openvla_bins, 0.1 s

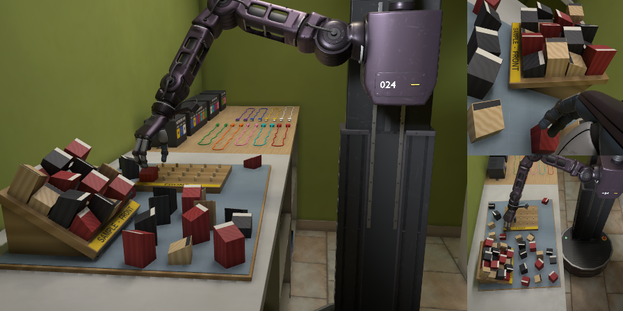R -202 14 1125, 3 97 25, -66 21 -72, 51, tips 12 8 104, 20 71 105, 5 71 105, -8 34 55, -18 33 50. Base. Camera 393, -2 -97 -25

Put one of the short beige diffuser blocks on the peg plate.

131 130 120 129 144 133 161 128 128 128 128 128 128 128 128 128 128 128 128 128 128 128 128 128 128
